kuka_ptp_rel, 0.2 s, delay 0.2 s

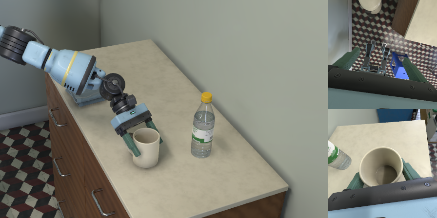R joints -34 112 29 48 69 -38 -103, 507 -882 60, 25 -75 -61, -95 -31 -1, 78. L joints 153 14 -81 103 -57 98 -86, 366 -1 277, 0 0 -100, 0 -100 0, 110. Torso joints 321. Camera -37 -2034 1068, 38 73 -56, 90 -43 5

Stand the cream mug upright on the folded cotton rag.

R: PTP_REL {A1 7.15, A2 -1.89, A3 -1.20, A4 4.44, A5 -3.49, A6 -4.07, A7 -0.46}
R: GRIP(63.5)
L: PTP_REL {A1 0.02, A2 0.19, A3 0.06, A4 0.23, A5 0.04, A6 -0.03, A7 0.07}
